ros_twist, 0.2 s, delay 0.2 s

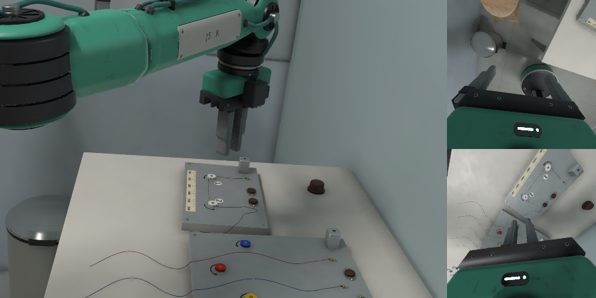R 763 -8 147, 0 0 -100, 80 60 0, 18. L 586 383 228, 0 0 -100, 0 -100 0, 110. Camera 516 -804 513, 26 87 -41, 97 -24 11

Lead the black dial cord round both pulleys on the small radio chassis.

finished: true
